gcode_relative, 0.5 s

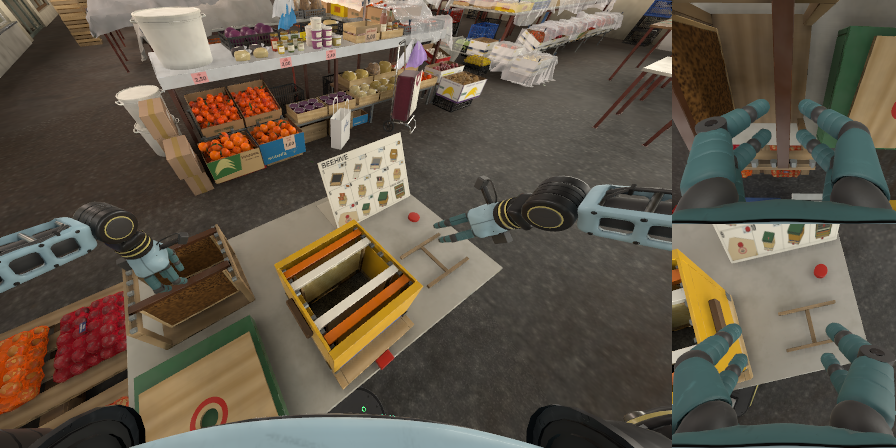R 490 -310 1078, 48 17 -86, 34 -94 0, 84, tips 19 -50 131, 19 50 131, -19 50 131, -19 -50 131. L 400 425 982, 0 0 -100, -84 -55 0, 28, tips 19 22 131, 19 -22 131, -19 -22 131, -19 22 131. Base. Head 0 50. Camera 130 0 1521, 64 0 -77, 0 -100 0

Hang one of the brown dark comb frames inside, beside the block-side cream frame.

T1 G91 G1 X0.0 Y0.0 Z0.0 A0.0 B0.0 C0.0 S84.6
T2 G91 G1 X2.4 Y-1.1 Z-30.7 A0.0 B0.0 C0.0 S28.1
